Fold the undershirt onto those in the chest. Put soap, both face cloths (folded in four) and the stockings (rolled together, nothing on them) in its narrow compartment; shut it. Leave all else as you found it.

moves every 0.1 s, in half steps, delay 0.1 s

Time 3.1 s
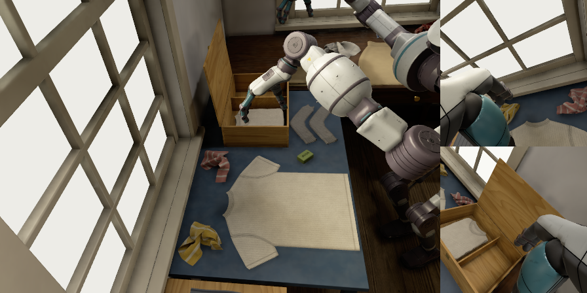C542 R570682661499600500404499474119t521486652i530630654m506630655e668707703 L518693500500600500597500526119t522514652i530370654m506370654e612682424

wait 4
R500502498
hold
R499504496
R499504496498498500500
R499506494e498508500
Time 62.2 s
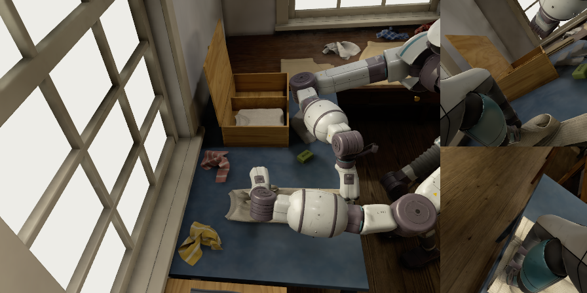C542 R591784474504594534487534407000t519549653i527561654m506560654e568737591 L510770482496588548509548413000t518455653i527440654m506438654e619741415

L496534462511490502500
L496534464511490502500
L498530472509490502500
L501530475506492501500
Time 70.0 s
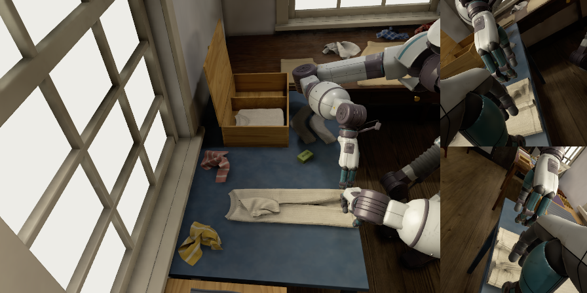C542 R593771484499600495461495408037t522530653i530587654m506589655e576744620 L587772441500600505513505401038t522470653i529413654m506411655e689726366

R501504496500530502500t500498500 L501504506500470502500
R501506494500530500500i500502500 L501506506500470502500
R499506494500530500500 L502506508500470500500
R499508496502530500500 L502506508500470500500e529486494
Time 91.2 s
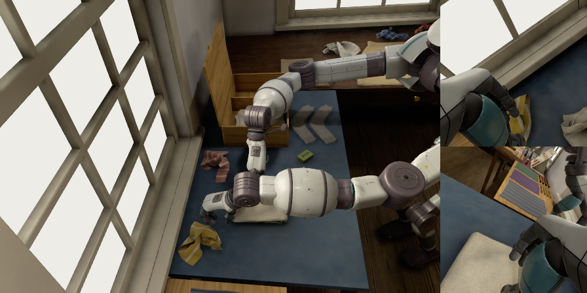C542 R510761481500600500475500403045t521525653i529591655m506591655e568727604 L472762440501600505597500474031t521468653i530416654m506417655e608717425

R530498485500460500500e497502476 L507486478498498500500
R528498488500460500500e496500474 L507488478498498500500
R526498488500460500500e495498470 L507488478498498500500
R526500488500460500500 L507488476498498500500
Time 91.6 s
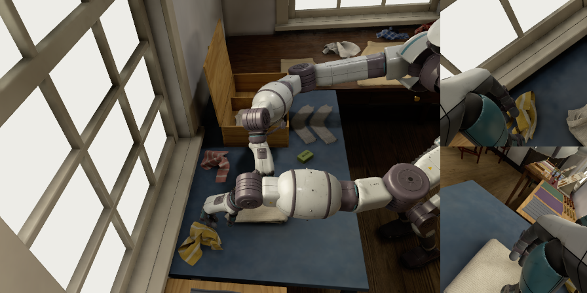C542 R516761478500600500503500400045t521525653i529591655m506591655e568729600 L473760436501600504597500475031t521468653i530416654m506417655e610716422

R520500489500460500500 L507488476498498500500
R520500489500460498500 L507490476498498500500
R518502490502460498500 L507490478498496500500
R519506492502460500500 L509490475
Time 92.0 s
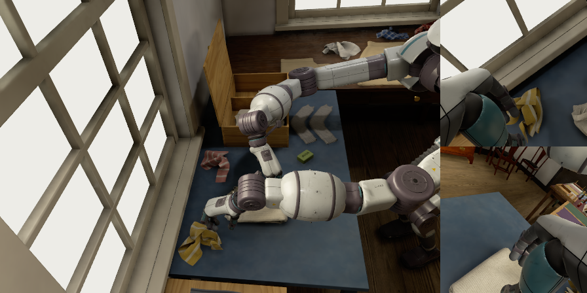C542 R520761476500600499531499405045t521525653i529591655m506591655e567729593 L475757431501600502597500476031t521468653i530416654m506417655e611715419

R519506492502460500500 L509488477498496500500
R519506492502462500500 L511490477
R519508492502462502500e499492459 L510490479498498500500
R517512492502460502500e501492457 L511492475500496500500
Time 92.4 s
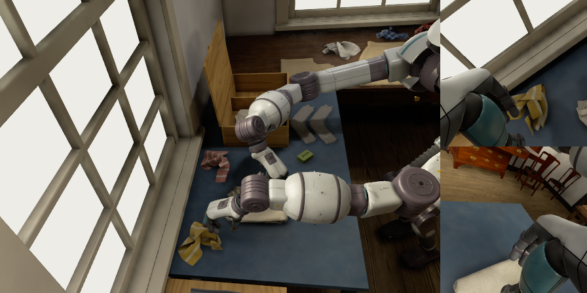C542 R525763474499600500559501419045t521525653i529591655m506591655e567730583 L477755426500600501598500479031t521468653i530416654m506417655e614714415

R515514493502460502500e500490455 L511490475500496500500
R515516493502460502500 L511492477500496500500
R513516493502460502500 L509490477498496500500
R513518493502460502500 L511490477
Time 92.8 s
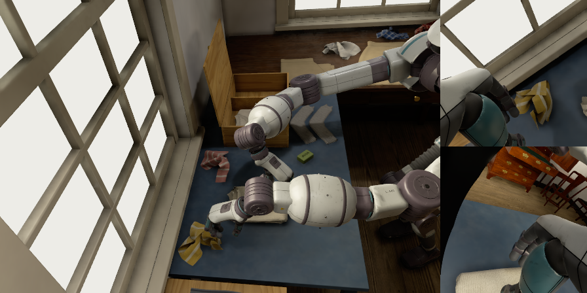C542 R527765473498600501577502436045t521525653i529591655m506591655e567729576 L478753422500600501598500481031t521468653i530416654m506417655e616713413

R513520493502460502500 L511490477500496500500
R513522495503460503500 L511492477500496500500
R511524493503460503500 L511492477500496500500e511488483
R509526496503462503500e505492460 L511492477500496500500e513488483
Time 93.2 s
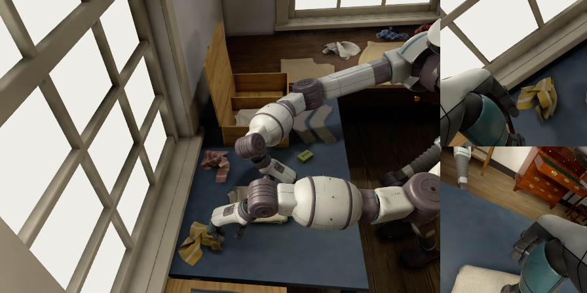C542 R530770472496600501593505463045t521525653i529591655m506591655e568729566 L481751416500600500599500484031t521468653i530416654m506417655e619712408

R507532496502466502500e503486469 L510492481500496500500e510492490
R505536497500472502500e503486479 L509494484
R503534497500478502500e502490481 L508496488500498498500
R502526500500484502500 L506496490
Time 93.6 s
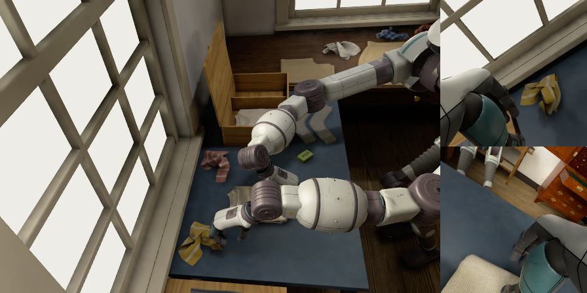C542 R531776471494600501598506482045t521525653i529591655m506591655e569727561 L483750413500600500599500486031t521468653i530416654m506417655e620711407

R500514500 L503498495500498500500
hold
hold
hold
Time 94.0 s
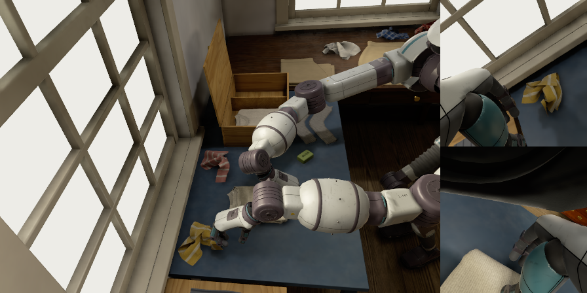C542 R531779471494600501599507487045t521525653i529591655m506591655e569727559 L483750412500600500599500487031t521468653i530416654m506417655e621711406

R500506500
R500512500
R498520500
R498522500
R498524500
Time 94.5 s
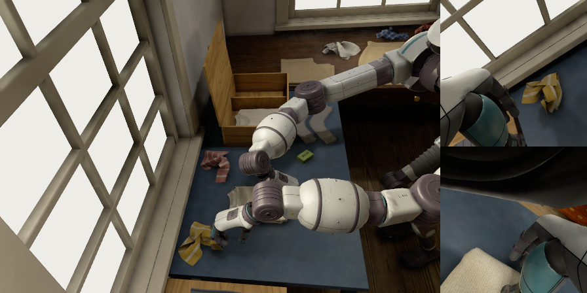C542 R531781471493600501599507487045t521525653i529591655m506591655e569728559 L483750412500600500599500487031t521468653i530416654m506417655e621711406

R498522500t500499500
R498518500
R498514502
hold
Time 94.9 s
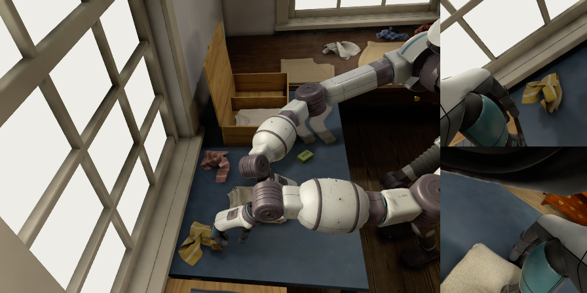C542 R530785471493600501599507487044t521526653i529591655m506591655e570730559 L483750412500600500599500487031t521468653i530416654m506417655e621711406

hold
Rt501498501
hold
L498502500
hold
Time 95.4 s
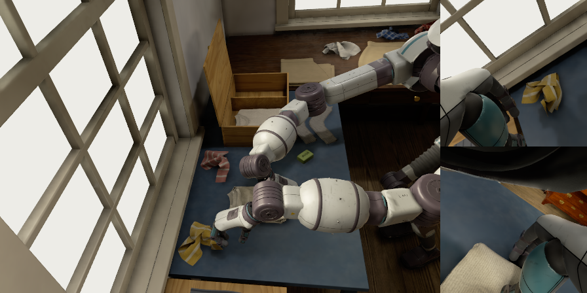C542 R530785471493600501599507487044t521526653i529591655m506591655e570730559 L483750412500600500599500487031t521468653i530416654m506417655e621711406

hold
Rt501497500
hold
Rt501499500i500499500m500498499
R498508500t500504500i500496500m500495499
R496508501i500495500m500494500
R494508501i500495500
R494508501t500504500i500495500m500496500
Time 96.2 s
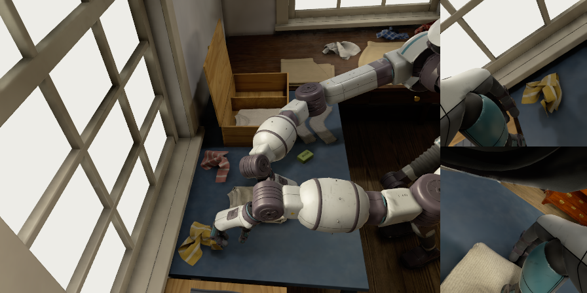C542 R530785471493600501599508487039t521527653i529588655m506587654e570730559 L483750412500600500599500487031t521468653i530416654m506417655e621711406

R494508501i500495500m500495500
Rt500503500i500495500m500495500
R496508501t500503500i500495500m500495500
R496508501t500503501i500495500m500495500
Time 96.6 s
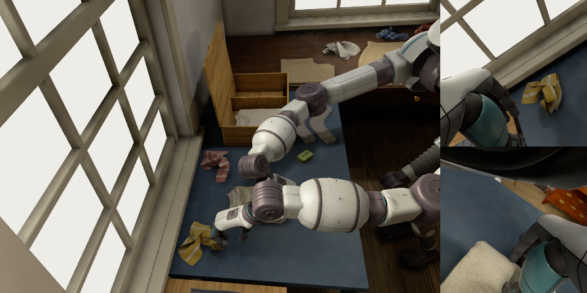C542 R529785471493600501599507487030t521531653i529582655m506581655e570730558 L483750412500600500599500487031t521468653i530416654m506417655e621711406

R494508501t500503501i500494500m500495500
R494508501t500504500i500494500m500495500
R494510501t500506500i500494500m500495500
R494510501t500506500i500494500m500494500
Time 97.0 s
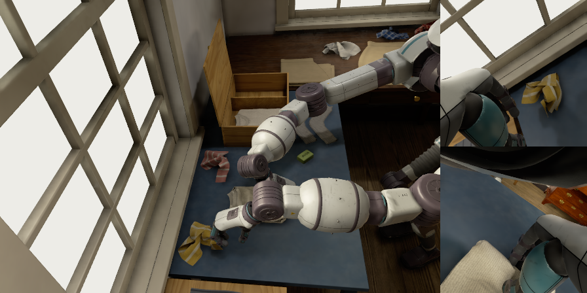C542 R528785472493600501599507487021t521534653i529576655m506576655e570729558 L483750412500600500599500487031t521468653i530416654m506417655e621711406

R494510501i500493500m500494500
R494510501t500506499i500493499m500494499
Rt500501499i500492499m500493499
R494510501i500492499m500493499
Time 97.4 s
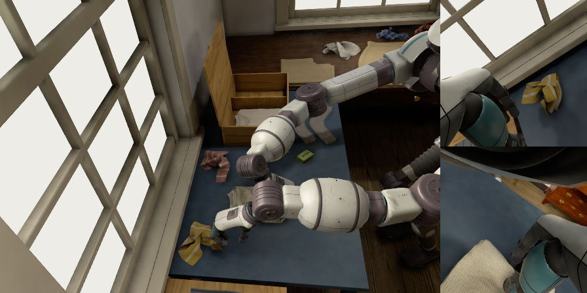C542 R527785472493600501599507487010t521539653i529569655m506570655e570729557 L483750412500600500599500487031t521468653i530416654m506417655e621711406

Rm500494499
Ri500493499m500493499
Rt501507499i500494498m500497498
Rt502517496i500488495m501494497
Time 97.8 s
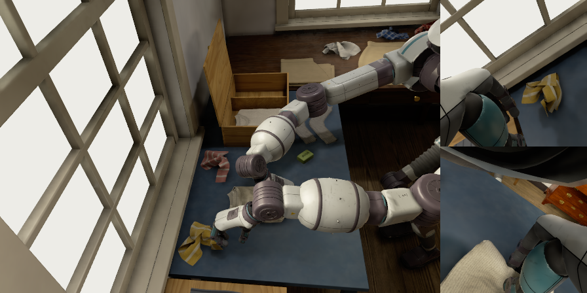C542 R527785472493600501599507487007t521537653i530565655m506565655e570729557 L483750412500600500599500487031t521468653i530416654m506417655e621711406

R496510501t503527492i499482492m501492495
Rt503527491i499482492m501491496
hold
hold
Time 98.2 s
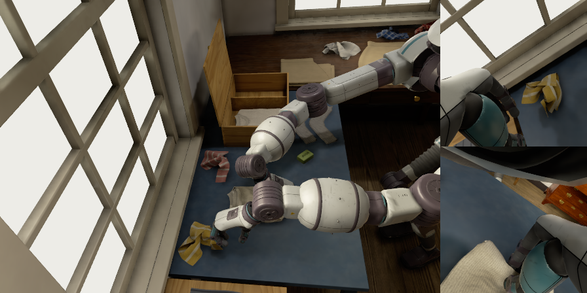C542 R527785472493600501599507487002t521540653i530563655m506564654e570729556 L483750412500600500599500487031t521468653i530416654m506417655e621711406

Rt503525492
Rm501491496
Rt503526492
Rt503526491
Ri495483493m500490495
hold
Ri496482492
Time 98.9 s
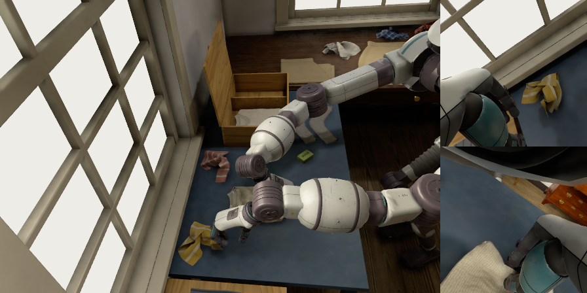C542 R527785472493600501599507487001t522541653i532562655m507563655e570729556 L483750412500600500599500487031t521468653i530416654m506417655e621711406

Rt504527491i499481492m501490495
R498510498500500500500
R498510500i495483492
Rt503528490m500490495
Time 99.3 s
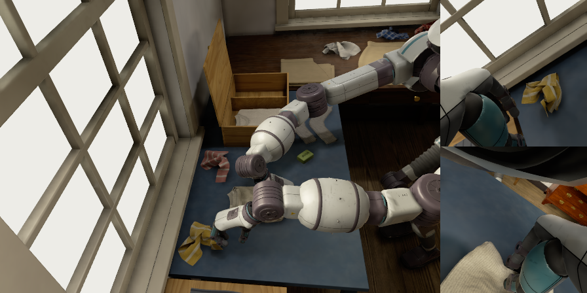C542 R527785472492600501599508487001t521540653i532560654m507563655e570729557 L483750412500600500599500487031t521468653i530416654m506417655e621711406

hold
hold
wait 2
R498502500
R496494501
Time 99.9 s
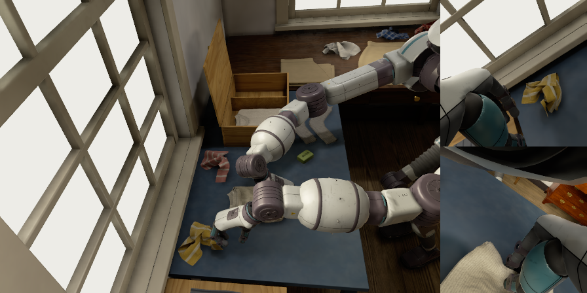C542 R527785472492600501599508487001t521541653i534560654m506563655e570729557 L483750412500600500599500487031t521468653i530416654m506417655e621711406

R496484501
R494472501
R492460502
R490452502e496470491
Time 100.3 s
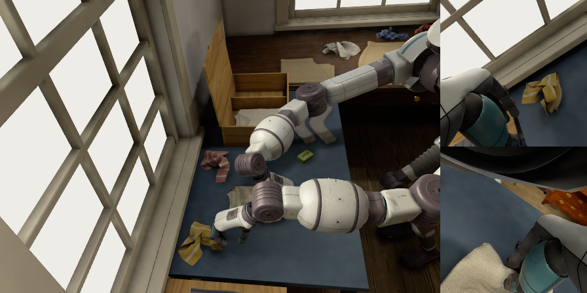C542 R526782472493600501599507487000t521541653i534560654m506562655e570728557 L483750412500600500599500487031t521468653i530416654m506417655e621711406

R488450501500500498500e497464488
R484450502500502498500
R480452502501504496500
R479456505501504496500
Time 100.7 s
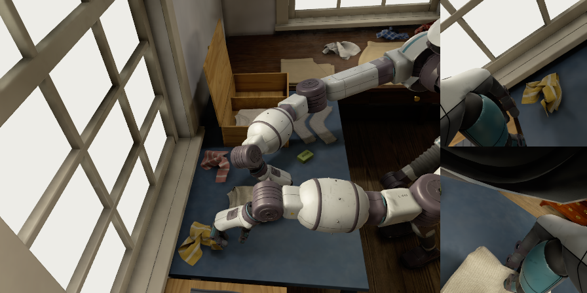C542 R524772472494600500599506486000t521541653i534560654m506562655e570721555 L483750412500600500599500487031t521468653i530416654m506417655e621711406

R480462502499504496500
R486474503
R492486502
R498494500
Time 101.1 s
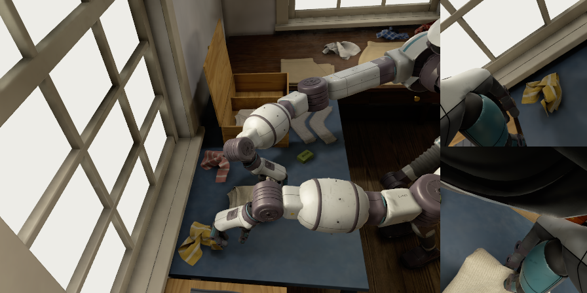C542 R520764473497600500599503484000t521541653i534560654m506562655e570717551 L483750412500600500599500487031t521468653i530416654m506417655e621711406

hold
hold
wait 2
R492488502502504498500
R482474504502508498500
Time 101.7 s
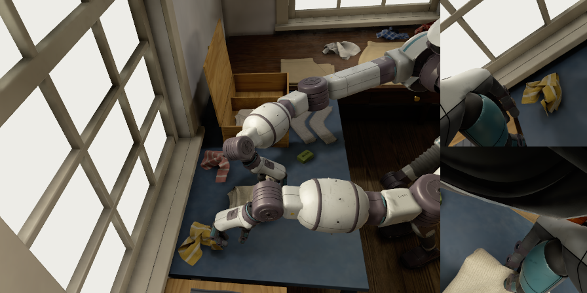C542 R520763473496600500599504484000t521541653i534560654m506562655e570717551 L483750412500600500599500487031t521468653i530416654m506417655e621711406

R473452506499514496500
R469442507499518496500
R471430508499522496500
R475428508500524498500
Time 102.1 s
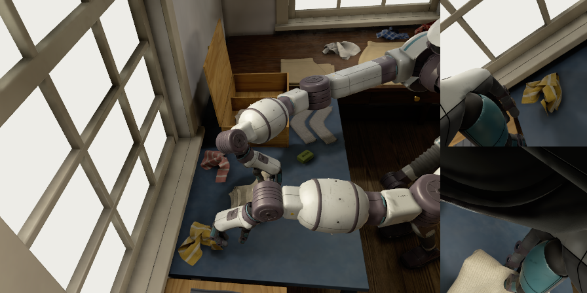C542 R515755474499600500597501475000t521541653i534560654m506562655e572711546 L483750412500600500599500487031t521468653i530416654m506417655e621711406

R480428511500524500500
R484428510500522500500e498456517
R486426511500524500500e495462526
R487424513500524502500e492462528
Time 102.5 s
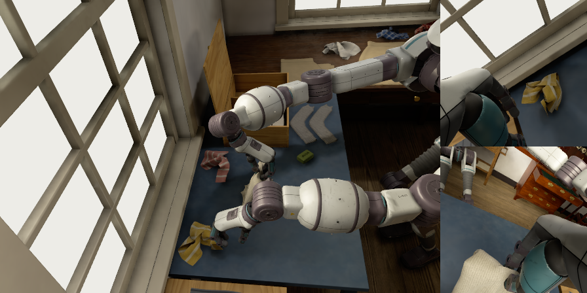C542 R511739476500600500591500458000t521541653i534560654m506563655e571701547 L483750412500600500599500487031t521468653i530416654m506417655e621711406

R489430515500526500500e492472539
R493436516500526500500e490476549
R496444519500528500500
R498450519500528500500
